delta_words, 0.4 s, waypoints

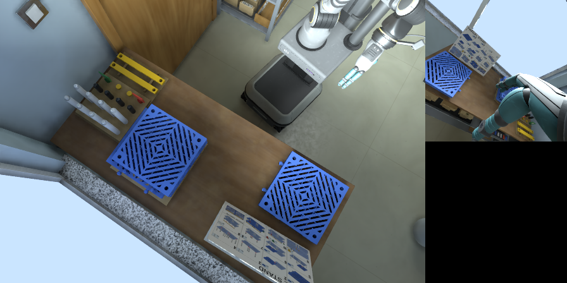R 428 772 385, 0 100 0, -71 0 -70, 81, tips 13 -10 103, 18 89 104, 3 90 105. Base. Camera 1264, 0 98 22, 100 1 0

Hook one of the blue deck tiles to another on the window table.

R up 2 away 2 B527506513
